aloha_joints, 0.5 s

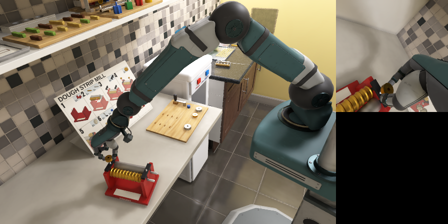R joints -46 44 89 11 -1, 513 482 1003, 0 -1 -100, 69 73 -1, 10, tips 16 29 124, 15 64 125, 7 45 63. Torso joints 722. Base. Camera -51 699 1585, 59 -55 -59, -72 -69 -8
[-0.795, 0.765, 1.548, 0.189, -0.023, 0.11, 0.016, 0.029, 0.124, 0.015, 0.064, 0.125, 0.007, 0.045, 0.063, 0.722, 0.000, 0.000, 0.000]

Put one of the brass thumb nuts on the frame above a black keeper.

[-0.795, 0.774, 1.558, 0.158, -0.020, 0.00, 0.016, 0.042, 0.121, 0.017, 0.051, 0.122, 0.007, 0.045, 0.063, 0.722, 0.000, 0.000, 0.000]
